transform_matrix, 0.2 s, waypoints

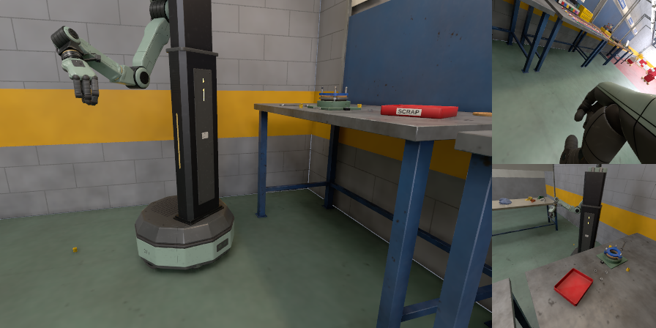R -156 552 889, 0 0 -100, -98 20 0, 17, tips 22 31 129, 23 81 130, 8 53 89, -13 48 79. Base. Camera -1172 1049 942, 55 -79 -26, -82 -57 1
matrix: -0.205 -0.979 -0.003 -0.156 -0.979 0.205 0.000 0.552 0.001 0.003 -1.000 0.889; gripper: 0.017; thumb: 0.022 0.031 0.129; index: 0.023 0.081 0.130; middle: 0.008 0.053 0.089; ring: -0.013 0.048 0.079
base: 0.000 0.000 0.000

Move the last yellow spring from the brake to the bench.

matrix: -0.205 -0.979 -0.003 -0.156 -0.979 0.205 0.000 0.552 0.000 0.003 -1.000 0.870; ring: -0.013 0.048 0.080
